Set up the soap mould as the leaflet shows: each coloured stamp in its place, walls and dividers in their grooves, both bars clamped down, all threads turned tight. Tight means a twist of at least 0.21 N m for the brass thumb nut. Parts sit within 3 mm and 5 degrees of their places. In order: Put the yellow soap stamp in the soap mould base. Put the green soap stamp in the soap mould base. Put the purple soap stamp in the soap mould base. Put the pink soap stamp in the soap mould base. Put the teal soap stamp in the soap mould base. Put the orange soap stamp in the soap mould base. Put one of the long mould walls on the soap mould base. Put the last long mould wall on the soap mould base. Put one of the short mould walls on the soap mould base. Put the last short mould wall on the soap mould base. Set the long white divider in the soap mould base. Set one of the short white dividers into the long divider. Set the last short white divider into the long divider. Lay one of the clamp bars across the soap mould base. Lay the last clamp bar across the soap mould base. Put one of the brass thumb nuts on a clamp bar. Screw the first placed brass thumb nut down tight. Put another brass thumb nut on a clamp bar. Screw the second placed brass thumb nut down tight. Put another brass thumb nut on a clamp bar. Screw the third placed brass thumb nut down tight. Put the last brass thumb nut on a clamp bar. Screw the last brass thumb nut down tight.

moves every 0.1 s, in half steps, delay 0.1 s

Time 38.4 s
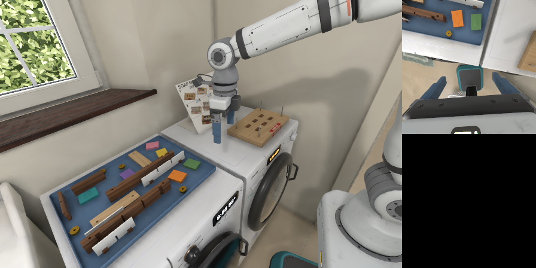C533 R513581375499600501544500590110e592498331

hold
R500494500
R500482500e500482500
R500466500e500464500
R500450500e500452500
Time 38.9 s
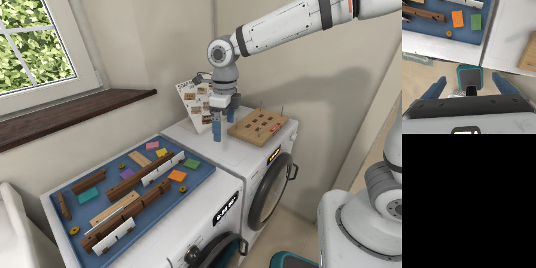C533 R513578375499600501544500590110e592497331

R500442500e501454498
R500448500e501456498
R500456500e500456500
R500458500e500456500
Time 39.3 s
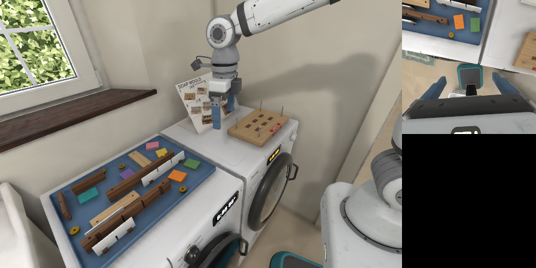C533 R513568375499600501544500590110e593487331

R500456500e500456500
R501464498e499456502
R500480500e497468500
hold
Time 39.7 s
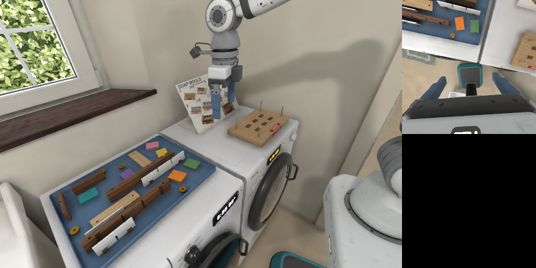C533 R513560375499600501544500590110e592478331

hold
hold
hold
hold
